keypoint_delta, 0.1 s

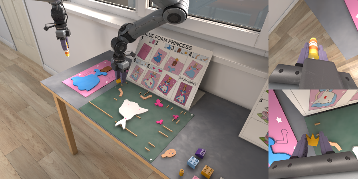R -77 643 953, 0 100 0, 71 0 -70, 34. L -440 562 1199, 0 100 1, -2 1 -100, 26. Base. Camera 1391, 0 60 80, 100 0 0

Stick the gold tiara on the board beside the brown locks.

R460502547497500488504500511 L500500500501499512500499490
